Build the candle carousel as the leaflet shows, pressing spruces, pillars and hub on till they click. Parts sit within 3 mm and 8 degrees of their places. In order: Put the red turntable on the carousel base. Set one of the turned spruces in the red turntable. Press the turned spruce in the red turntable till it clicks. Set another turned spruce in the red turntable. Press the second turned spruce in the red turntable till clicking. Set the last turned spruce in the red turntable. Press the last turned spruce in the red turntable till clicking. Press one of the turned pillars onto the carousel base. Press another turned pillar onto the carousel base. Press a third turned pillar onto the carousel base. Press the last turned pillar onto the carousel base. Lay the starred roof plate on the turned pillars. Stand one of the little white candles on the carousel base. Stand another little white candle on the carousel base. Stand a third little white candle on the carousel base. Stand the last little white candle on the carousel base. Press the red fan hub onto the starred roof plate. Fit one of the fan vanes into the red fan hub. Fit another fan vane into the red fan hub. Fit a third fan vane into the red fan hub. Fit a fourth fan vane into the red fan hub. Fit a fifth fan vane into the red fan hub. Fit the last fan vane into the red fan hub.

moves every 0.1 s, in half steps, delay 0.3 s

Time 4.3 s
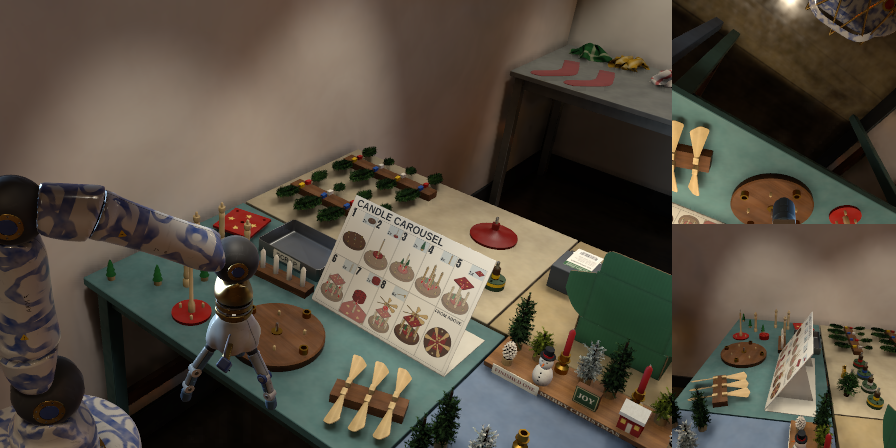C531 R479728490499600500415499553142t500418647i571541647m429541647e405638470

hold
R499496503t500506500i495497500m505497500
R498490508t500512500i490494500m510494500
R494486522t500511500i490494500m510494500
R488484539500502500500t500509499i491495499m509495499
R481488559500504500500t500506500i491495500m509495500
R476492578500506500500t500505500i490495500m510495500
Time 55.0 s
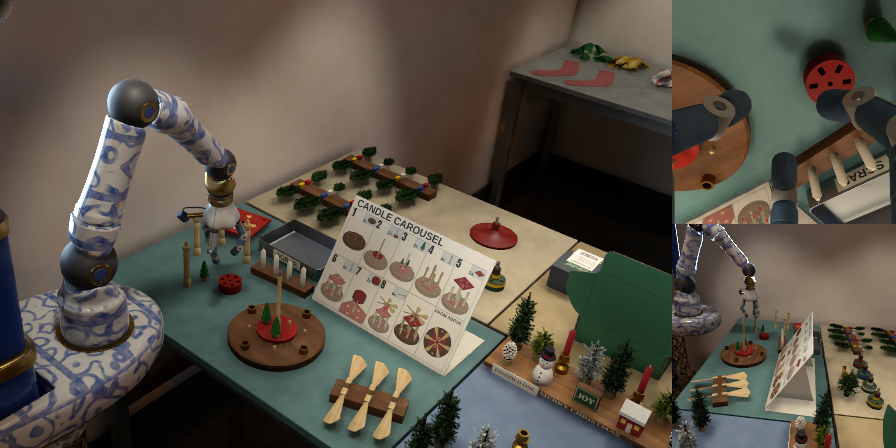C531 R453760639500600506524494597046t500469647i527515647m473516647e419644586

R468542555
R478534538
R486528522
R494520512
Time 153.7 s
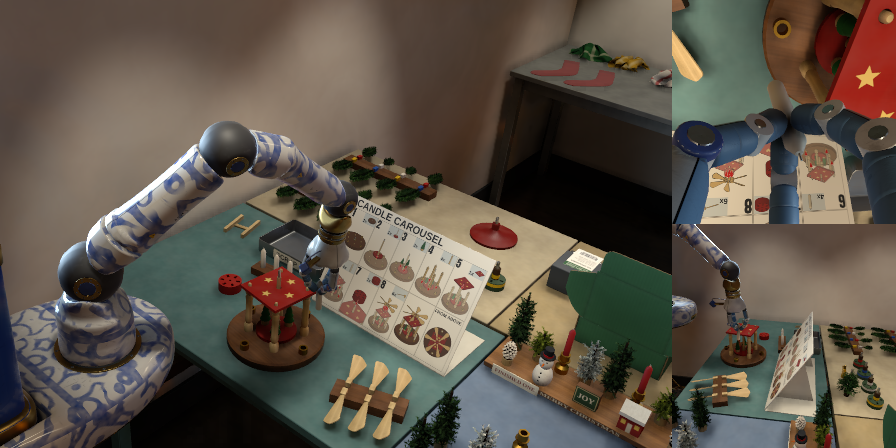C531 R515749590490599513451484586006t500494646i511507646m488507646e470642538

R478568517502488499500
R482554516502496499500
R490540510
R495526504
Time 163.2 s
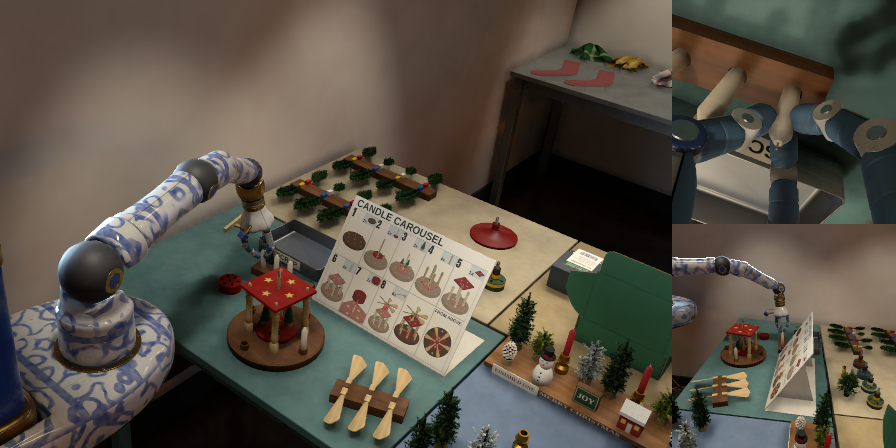C531 R476785677518598503433510573007t500486646i511506646m492504646e445692602

R497452480500512500500
R494454465500522503500
R493462453500530503500
R493470448500534503500
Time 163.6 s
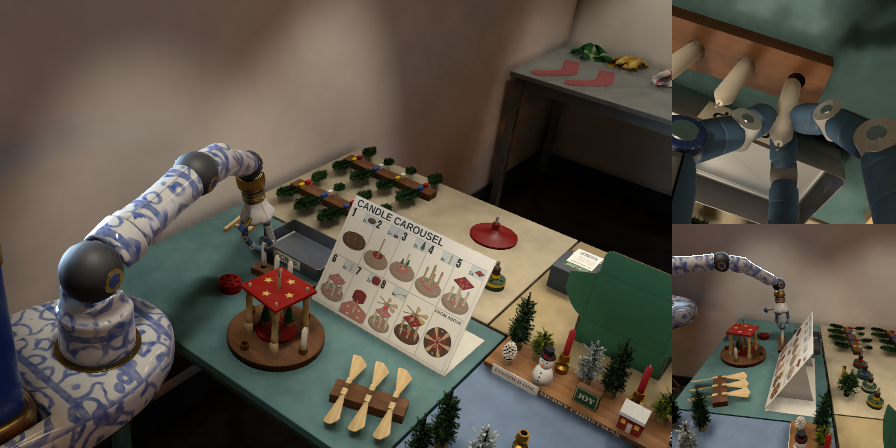C531 R476778676518598503434510574007t500486646i511506646m492504646e445686601

R493474443500536503500
R492478442498536504500
R492482442498536501500
R494486442498538501500
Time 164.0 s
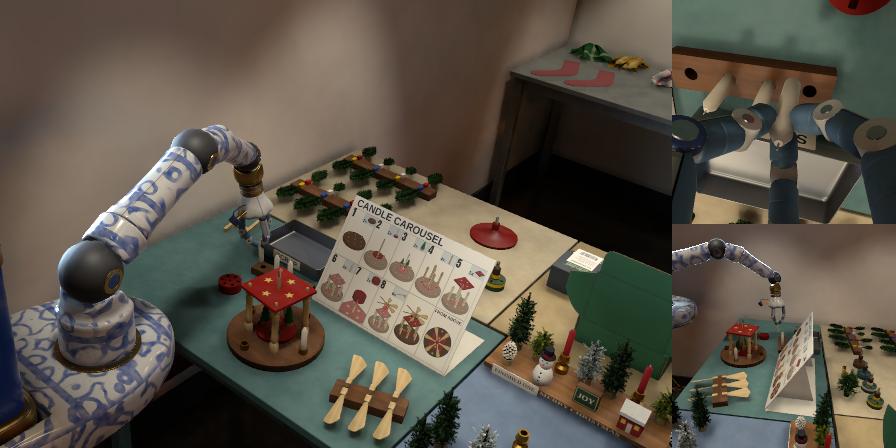C531 R475769667518598500451509587007t500486646i511506646m492504646e445671596

R493488440498538501500e499460476
R495490439497536500500
R495494439497536500500
R495498439497536500500
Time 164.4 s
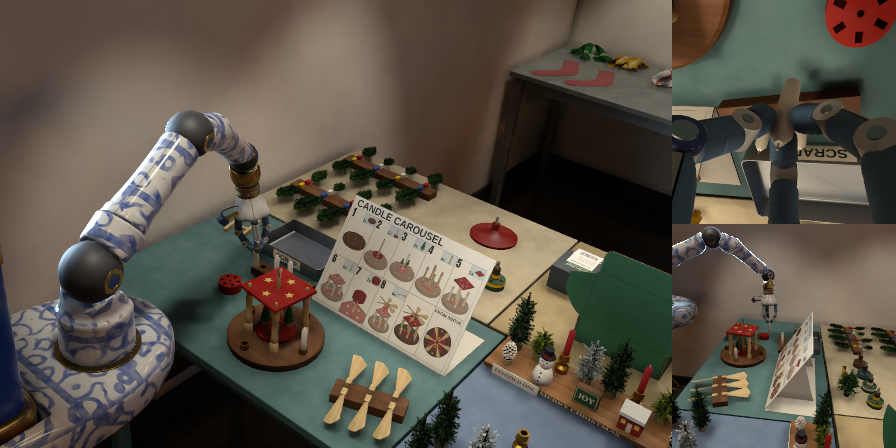C531 R473765654516599495477508597007t500486646i511506646m492504646e444659591

R496502438497536500500
R498506440497536500500
R503514443497528500500
R505522449499520498500
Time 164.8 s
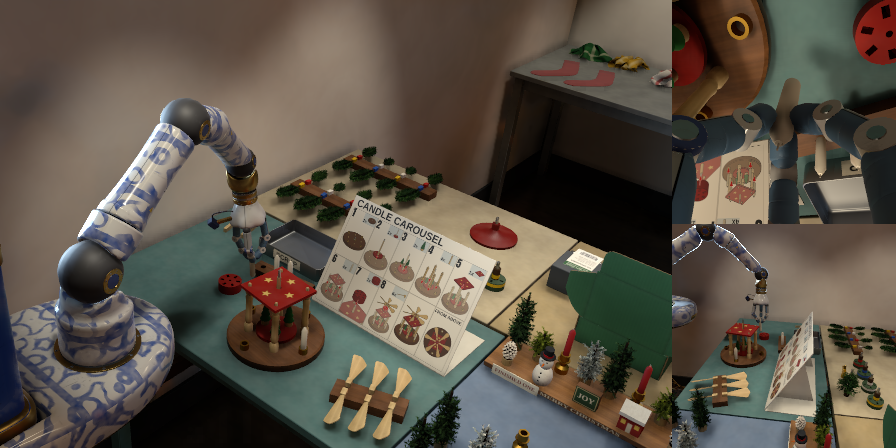C531 R472764642515598491501509600007t500486646i511506646m492504646e443651586

R507530465
R506534481
R506530491
R504522495
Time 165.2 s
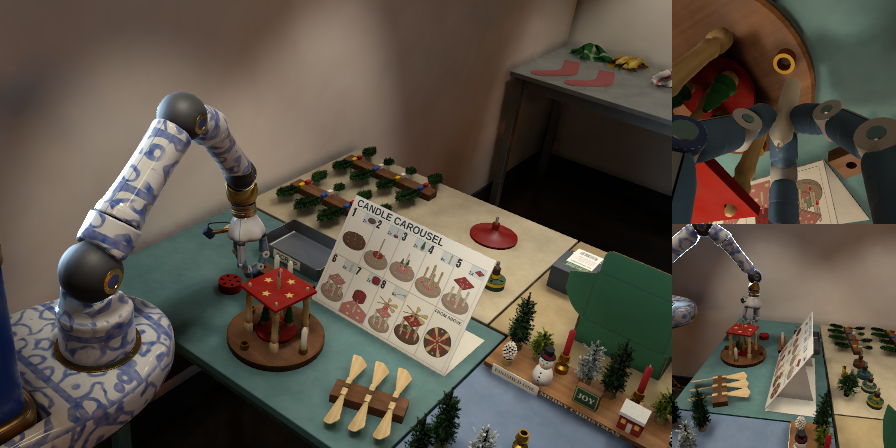C531 R472766629513598486524510596007t500486645i511506646m492504646e442647583

R502510499500502500500
hold
hold
hold
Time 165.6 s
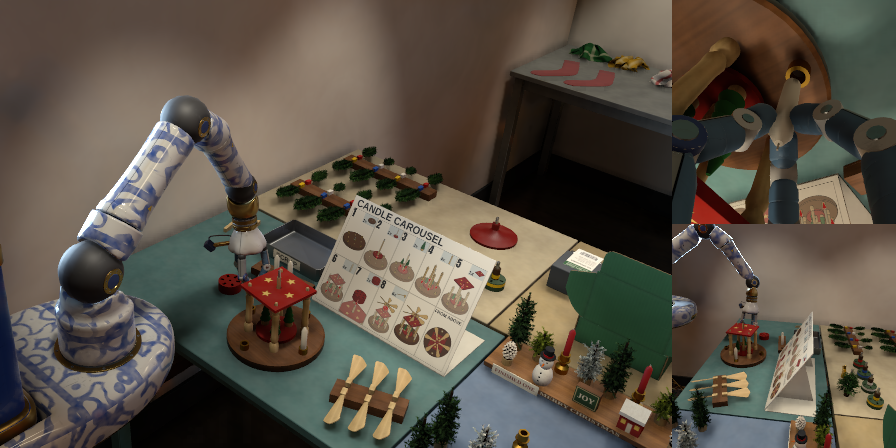C531 R473773625513598486527511596007t500486645i511506646m492504646e443650585

R503502500502500506500
R506506501503500510500
R508506501502500509500
R504504502500498507500
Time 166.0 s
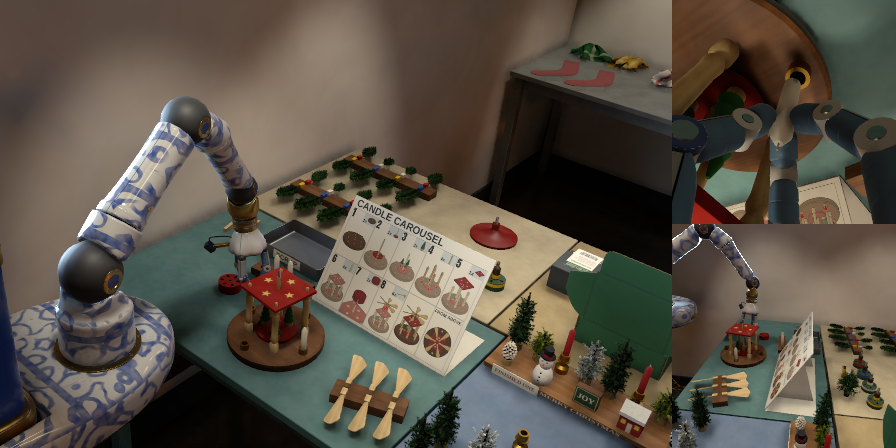C531 R474774625513598485528511596007t500486645i511506646m492504646e443650585

R501504502
R502506499501500502500
R500510500
R500510500
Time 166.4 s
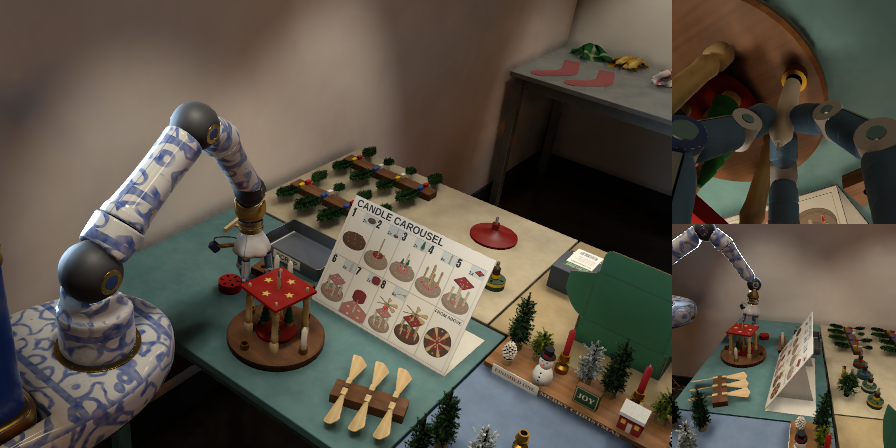C531 R474775625506599486526512596007t500486645i511506646m492504646e448652584

R500512500
R500512500
R500512500
R500510500
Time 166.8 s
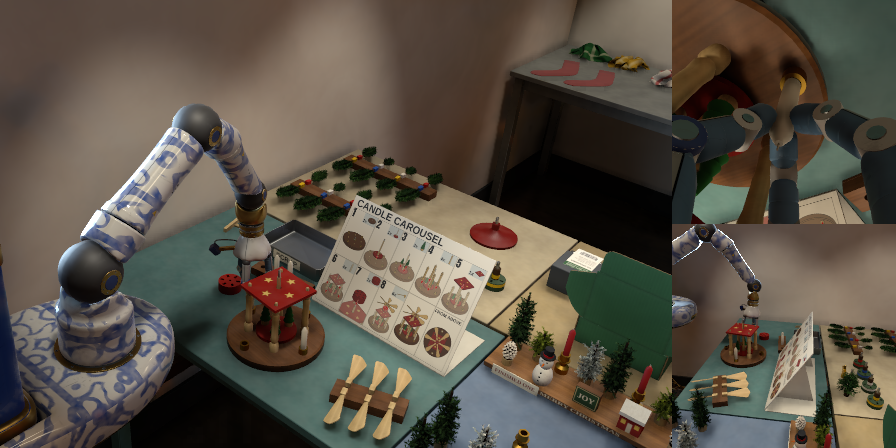C531 R475777625506599487526511596007t500486645i511506646m492504646e449653584

R500506500
hold
hold
Rt500514492i481489488m519490487
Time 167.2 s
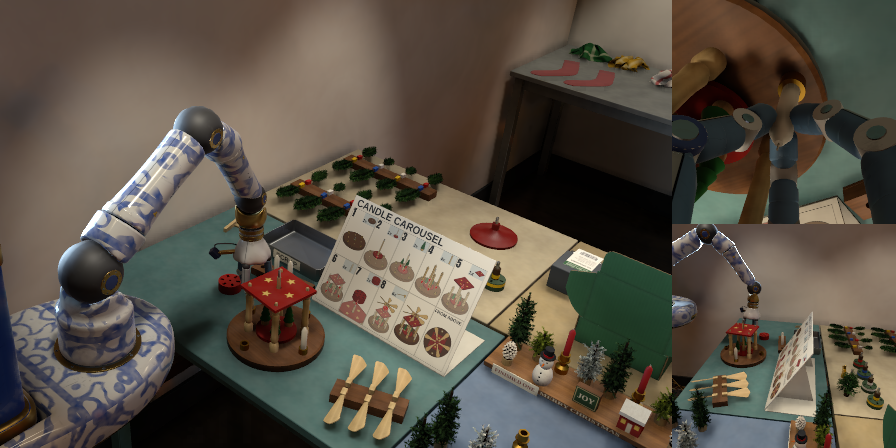C531 R474780625506599487526511596007t500486645i511506646m492504646e449655585

Rt500505498i493496497m507496497
Rt500499500i501500500m499500500
Rt500499500i501500500m499500500
Rt500499499i501501499m499501499
Rt500498499i501501499m498501499
Rt500496500i503502500m497502500
Ri503502500m497502500
Rm494503500
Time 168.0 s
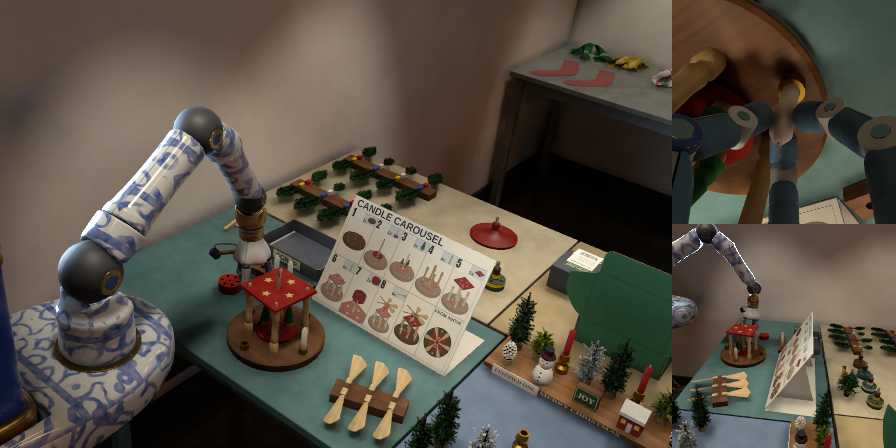C531 R474780625506599487526511596012t500484646i513508646m490506646e449655585

Rt500500501m495503500
Ri501501501
R498490501
R498478501
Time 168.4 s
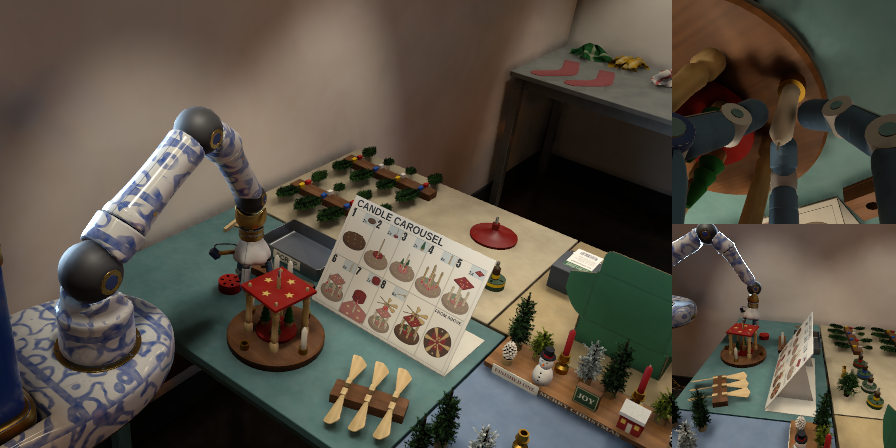C531 R474780625506599487526511596020t500480646i516509646m486508646e449655585

R498464504t500499500
R498452507
R496458505
R498472504
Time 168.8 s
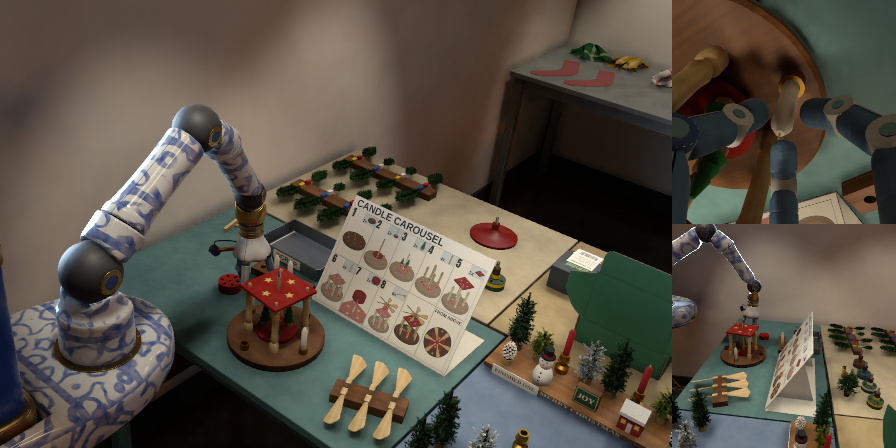C531 R474777626506599487526511596023t500481647i517510647m483510646e449654584

R500488503
R500496500
hold
hold
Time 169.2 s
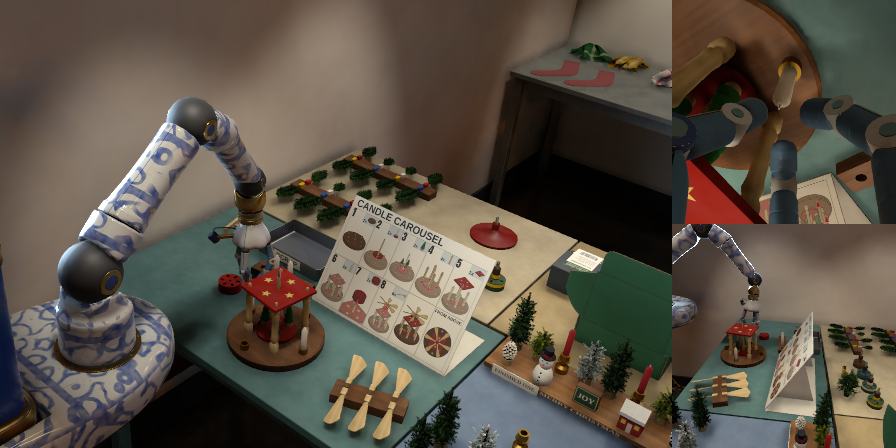C531 R474769627506599487526511596024t500480647i517510647m483510646e447649582

R501492502t500497500i503501500m497502501
R502484506t500492500i507504500m492504501
R505478516503500500500t500490500i509505500m491505500
R509474528506500501500
R514476549510502500500
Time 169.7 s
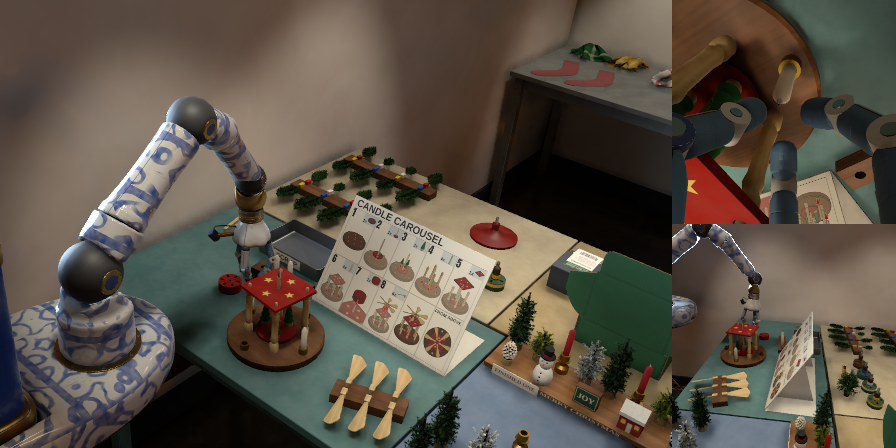C531 R474768627506599487526511596025t500479647i518510647m483510646e447649581

R518484569514502499500
R522494583517502500500m499501500
R525502591520502500500
R527512594520502500500
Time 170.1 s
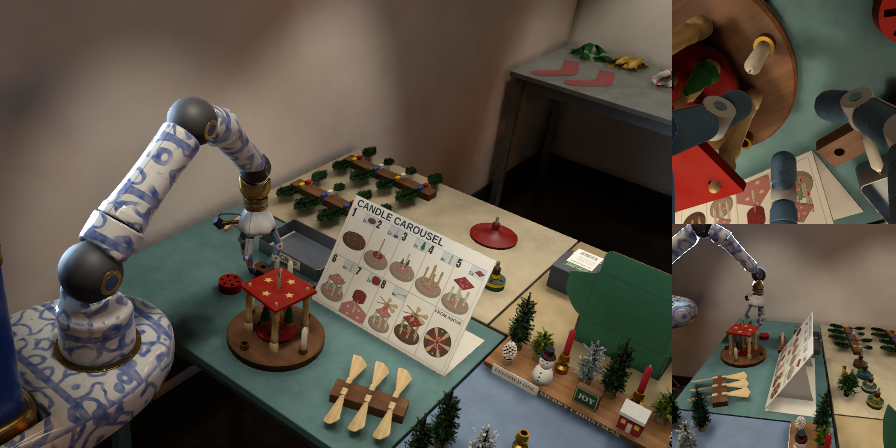C531 R476763636505600493527506596044t500469647i526515647m474515646e447649581

R527522590520500500500
R522530581520500500500
R520534567519502499500
R514534549514502499500
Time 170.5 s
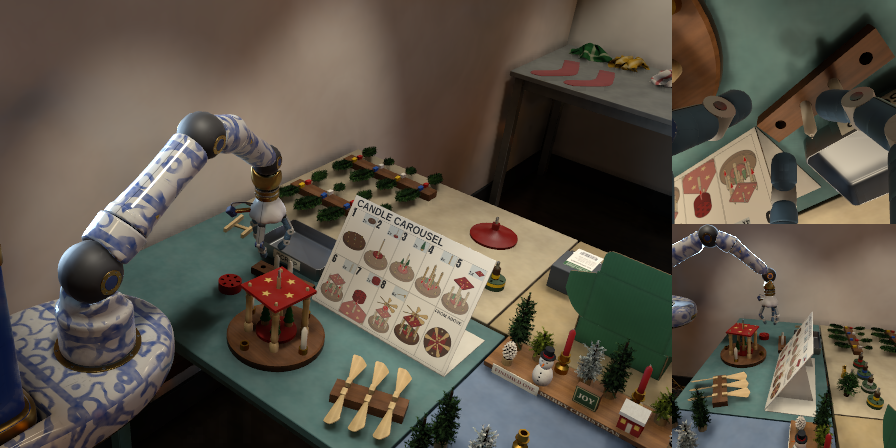C531 R482764656505600505529493596045t500469647i526515647m473515646e451658587

R508532531
R505528516504500499500
R500520507
hold
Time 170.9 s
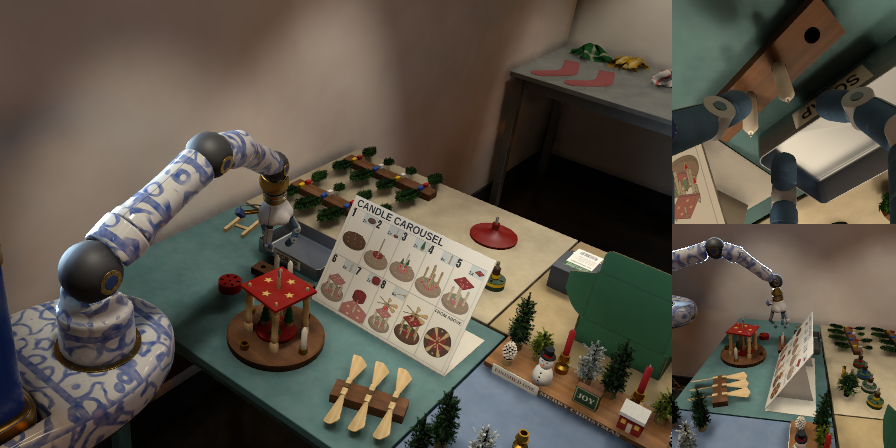C531 R485771669505599516530483594045t500469647i526515647m473516646e453671592

R500502500
hold
hold
R500508500t500503500i497498500m502499500
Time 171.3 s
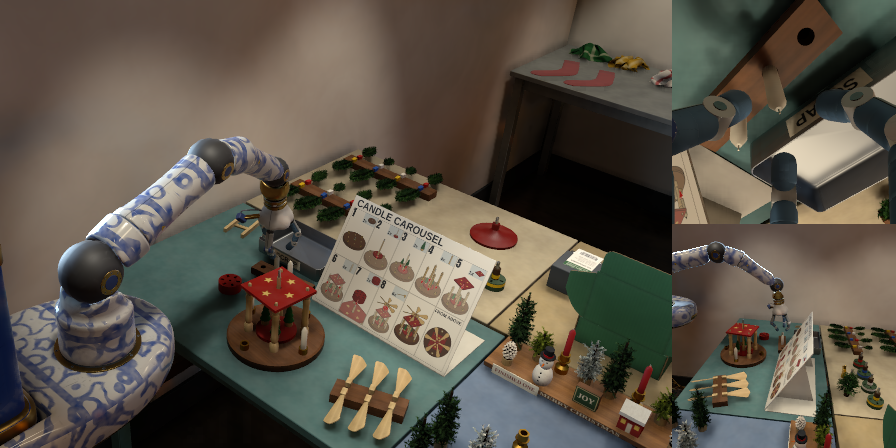C531 R486775671505598517530482594045t500469647i526515647m473516646e454676593

R503518500t500505500i495497500m504498500
R503526500500498500500t500505500i495497500m504498500
R502532499t500505500i495497500m504498500
R500530500t500505500i495497500m504498500
R500524500502500499500t500505500i495497500m504498500
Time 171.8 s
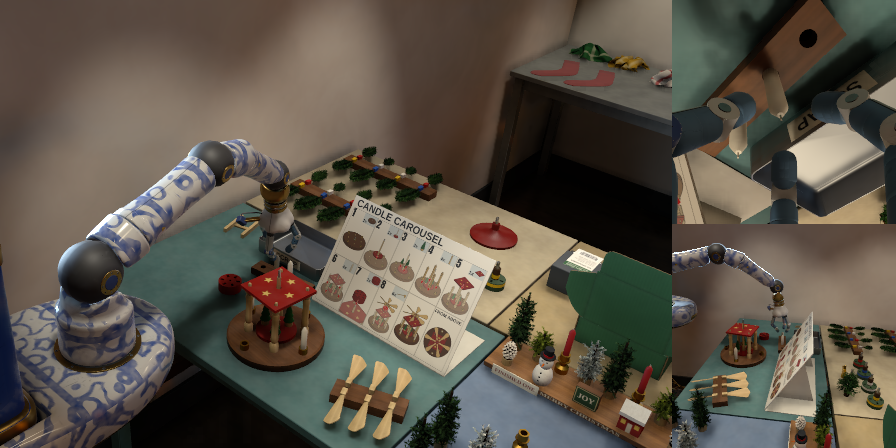C531 R486778671505598517529482594039t500473647i523513647m476514646e454677594

R500516500t500505500i495497499m504497500
R500510500t500505500i495497499m504497500
R500506500t500505500i495497500m504497500
Rt500505500i496498500m504498500
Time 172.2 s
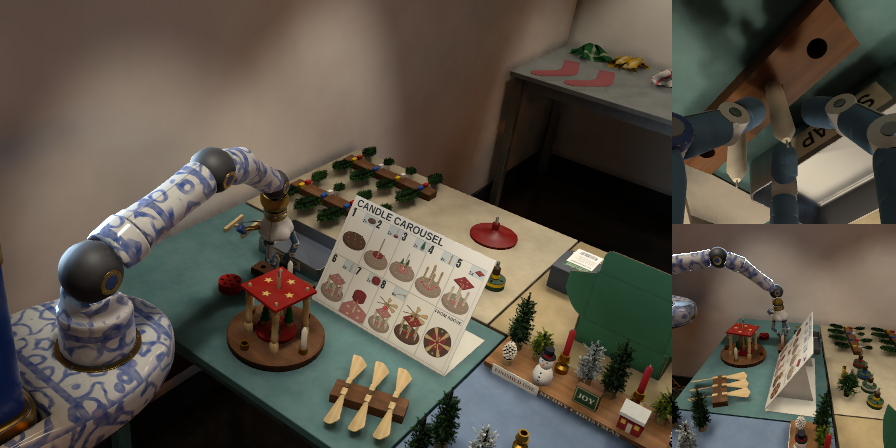C531 R486784671505598518529481594027t500479647i517510647m480512646e455681595

Rt500505500i496498500m504498500
Rt500505500i495497500m504498500
Rt500505500m504497500
Rt500504498i495497497m505497497
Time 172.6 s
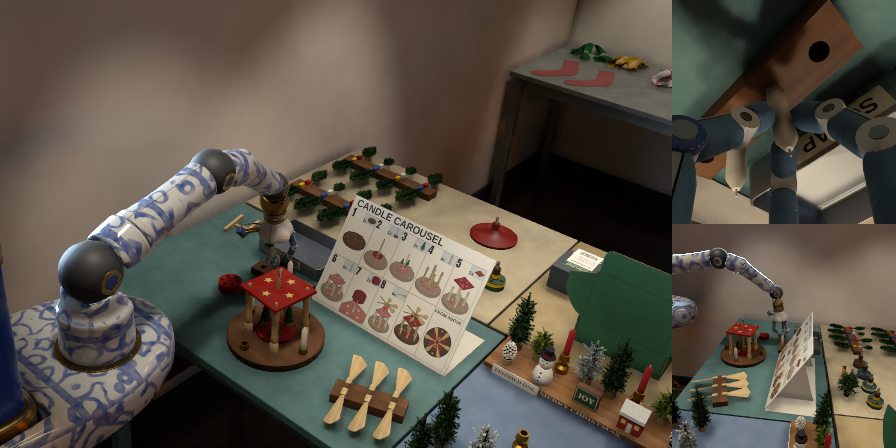C531 R486785671505598518529481594015t500485647i512507647m485509647e455682595

Rt500511493i485491490m515491491
Rt500518488i477486482m524487483
Rt500520487i475486480m525486481
R500498500t500519488m525486482
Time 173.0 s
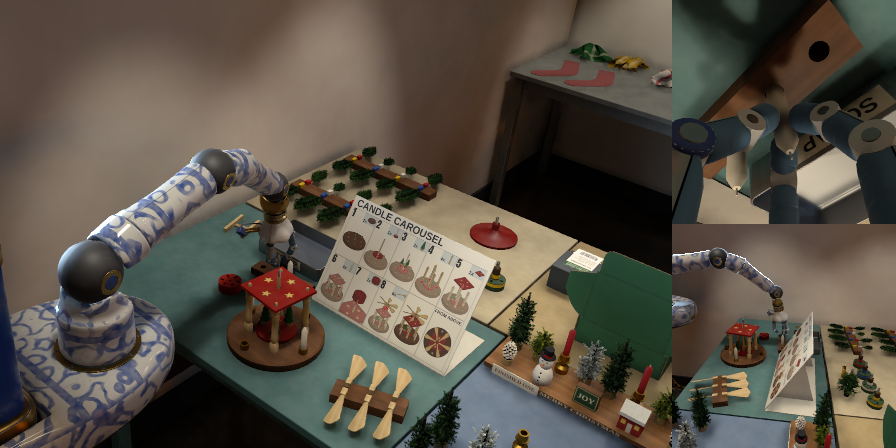C531 R486785671505598518529481594010t500488647i510506647m487508647e455682595

R500490500t500519489
R500478500m524486483
R500464497
R499448496
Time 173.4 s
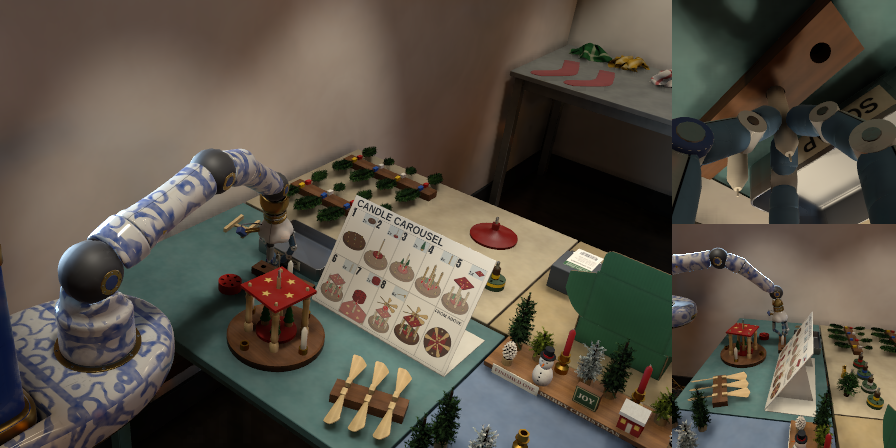C531 R486785671505598518529481594007t500489645i509505646m488507646e455682595

R496430485500504500500
R495416474498508501500
R495408464498508501500
R493408458498510501500
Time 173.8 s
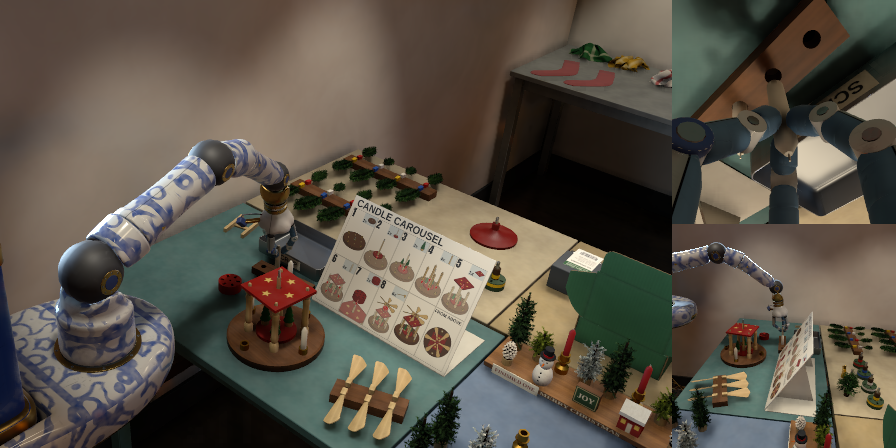C531 R486776670506598518529481594007t500489646i509505646m488507646e454676593

R493408450498510501500
R493410448498510501500
R492412446498510501500
R491416444498510501500
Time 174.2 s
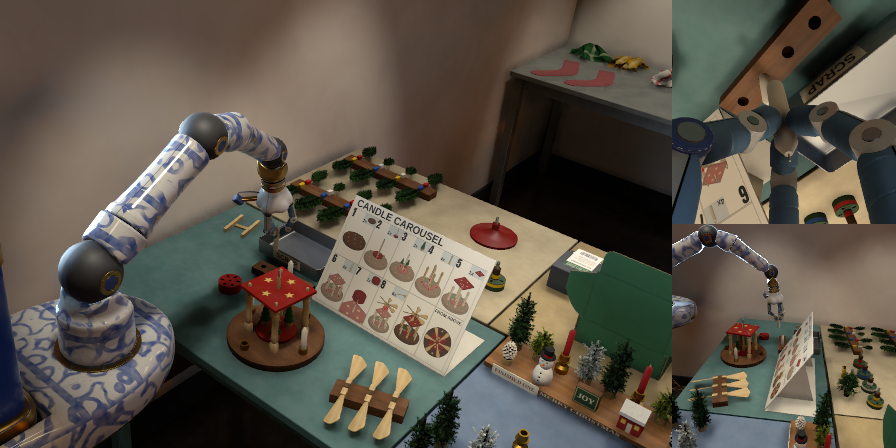C531 R485756662507598517536481592007t500489646i509505646m488507646e451658586

R492432449498508501500
R494448455498506501500
R495466464498504501500
R497484472
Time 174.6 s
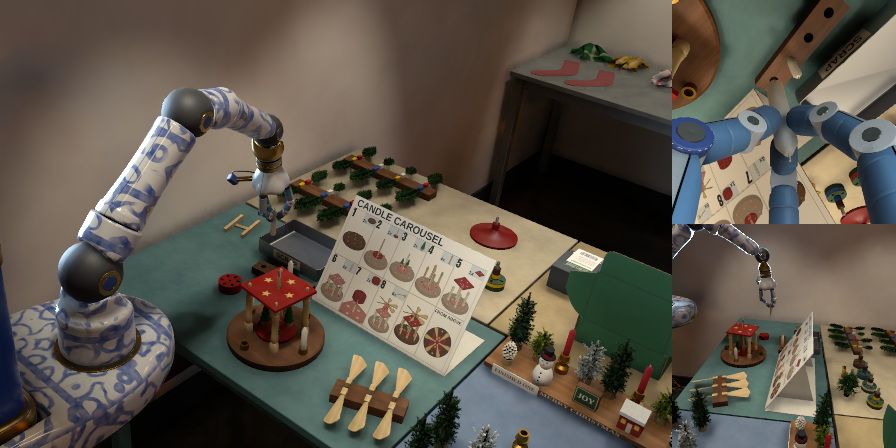C531 R483737650508598517542481589007t500489646i509505646m488507646e446642574

R498502484
R500510493
R500506497
R500502500
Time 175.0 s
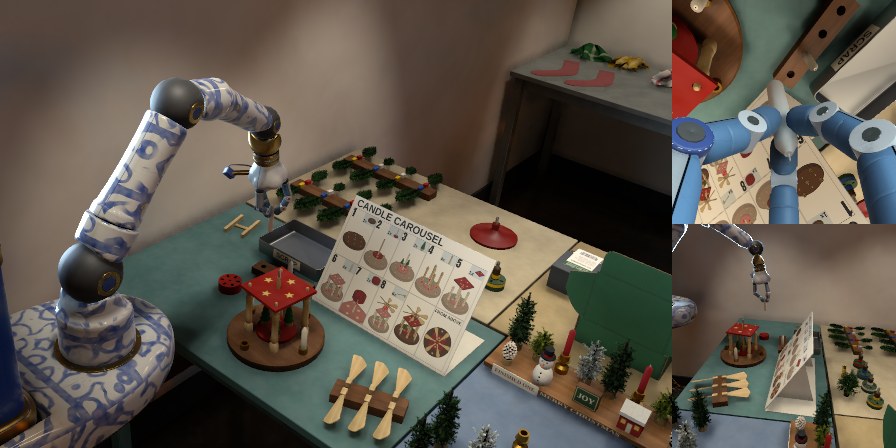C531 R482731643508598517544482588007t500489646i509505646m488507646e443635567

hold
R500500500
hold
R500506500e505508496
R500518500e505520496
